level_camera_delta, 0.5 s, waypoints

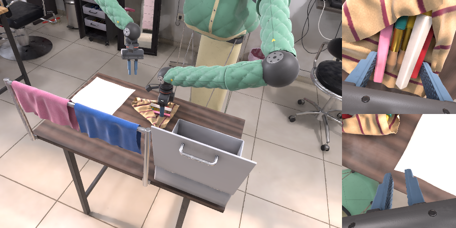R -131 780 1113, 5 92 -38, -96 -6 -26, 20. L 47 875 940, 1 100 0, 23 0 97, 70. Camera 1653, 7 69 72, 100 -10 0

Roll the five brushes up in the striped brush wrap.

R500500500 L500499500500500500494
